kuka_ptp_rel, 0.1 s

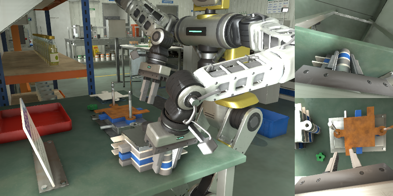R joints 118 -4 -118 106 -88 58 100, 374 67 95, 32 3 -95, 13 -99 1, 34. L joints 73 60 -84 75 104 -76 -81, 487 343 18, -1 -34 -94, 100 -4 0, 34. Torso joints 380. Base. Camera 779 773 328, -48 -83 -27, -86 50 -1

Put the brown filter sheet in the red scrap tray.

R: PTP_REL {A1 -0.61, A2 -0.96, A3 -1.63, A4 0.52, A5 -2.01, A6 -0.81, A7 4.27}
L: PTP_REL {A1 -0.10, A2 -0.03, A3 -0.03, A4 -0.04, A5 -0.02, A6 0.12, A7 -0.05}
L: GRIP(23.4)
SET_torso({t1 1.0})
